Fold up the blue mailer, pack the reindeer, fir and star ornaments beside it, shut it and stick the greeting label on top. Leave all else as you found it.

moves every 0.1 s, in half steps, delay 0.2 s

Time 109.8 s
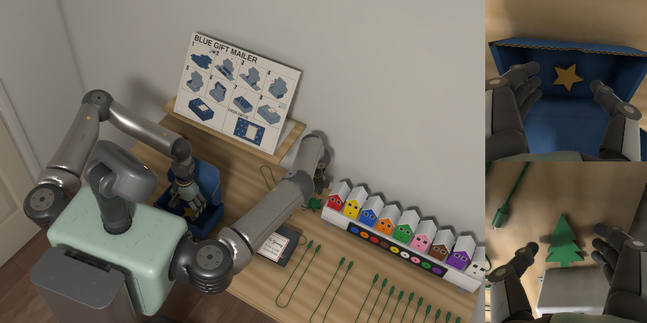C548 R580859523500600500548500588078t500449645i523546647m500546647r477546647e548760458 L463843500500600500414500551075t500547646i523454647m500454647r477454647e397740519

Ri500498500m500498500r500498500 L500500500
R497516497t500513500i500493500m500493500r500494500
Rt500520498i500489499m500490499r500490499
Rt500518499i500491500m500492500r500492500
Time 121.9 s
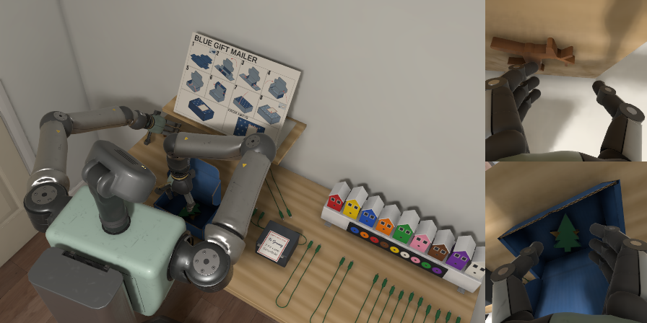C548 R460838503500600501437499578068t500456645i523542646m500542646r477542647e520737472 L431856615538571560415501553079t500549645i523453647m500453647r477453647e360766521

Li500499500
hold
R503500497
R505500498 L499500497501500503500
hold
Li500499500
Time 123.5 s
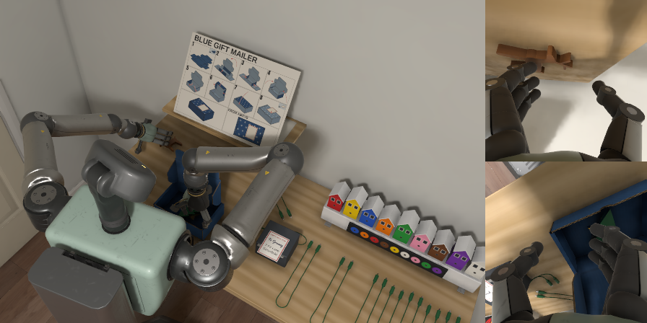C548 R477836483499600501437498578068t500456645i523542646m500542646r477542647e541734459 L422856601538570560415501552079t500549645i523451646m500453647r477453647e345763516

R605488465501502503500 L457506436i500502500
R605488478501502503500e566508392 L457508436i500502500e444512463
R594488487 L460508439
R571490493 L463502447
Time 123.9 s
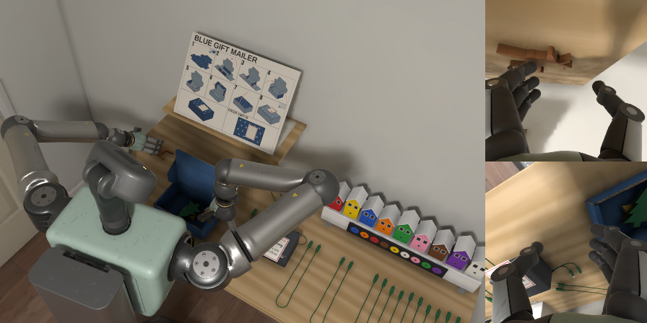C548 R499834473495600503439495579068t500456645i523542646m500542646r477542647e562736436 L414856589538570560415501552079t500549645i523451647m500453647r477453647e333762509

R539494496500500500500 L476478467i500502500
R512498499 L491456487
L499460497i500501500
Li500499500
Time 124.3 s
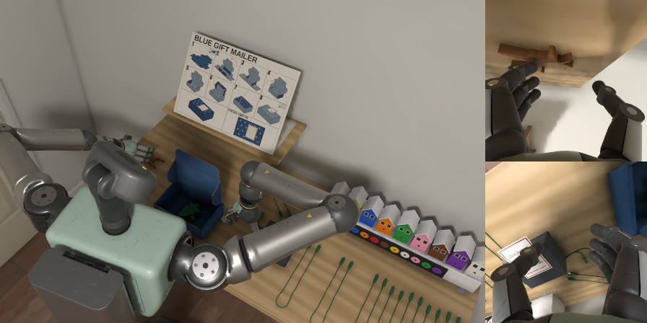C548 R515832471494600503439494579068t500456645i523542646m500542646r477542647e570738420 L407855579537571560415500552079t500549645i523453647m500453647r477453647e322763502

hold
hold
L514488493483506512500t500504500i500496500m500496500r500496500
L527478488465514528500t500507500i500493500m500493500r500493500
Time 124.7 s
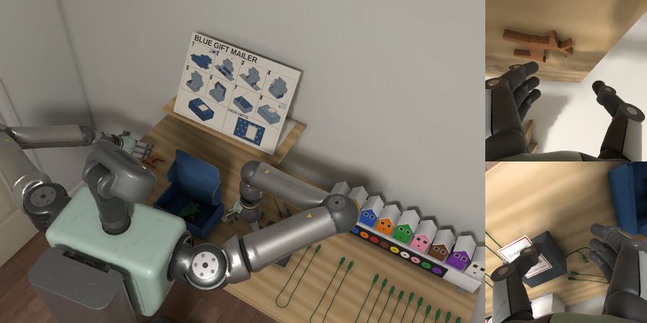C548 R515832471494600503439494579068t500456645i523542646m500542646r477542647e569738420 L406850579537571560415500552079t500549645i523453647m500453647r477453647e321761501

L535472487459516536500
L535472487455514539500e615442566
L530472487454514538500e632442561
L530470487455514536500
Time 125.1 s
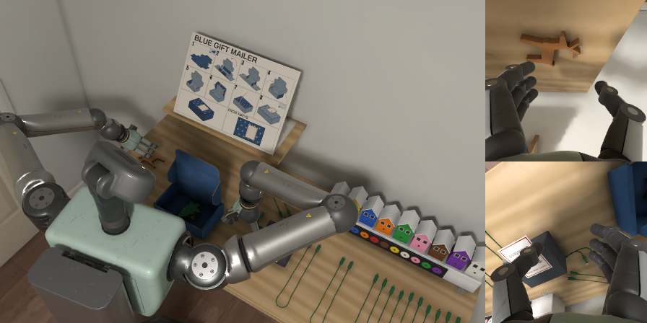C548 R515832471494600503439494579068t500456645i523542646m500542646r477542647e569738421 L411847577529586541420498560089t500554645i523447647m500447647r477448647e332755509

L527474488461512532500
L525478489468510527500
L515486492482506516500
L504494495495502506500
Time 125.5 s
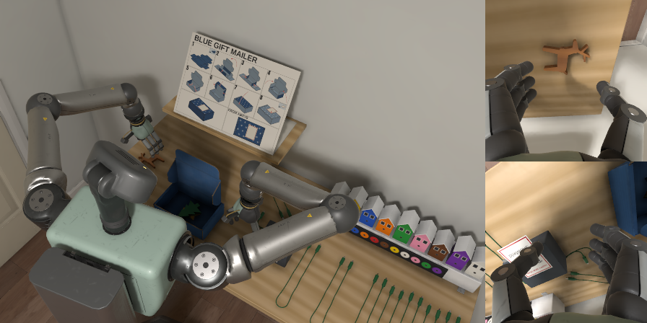C548 R515832471494600503439494579068t500456645i523542646m500542646r477542647e569738421 L417842574508599509427499568092t500555645i523446647m500446647r477446647e359745520

hold
L496500498
hold
hold
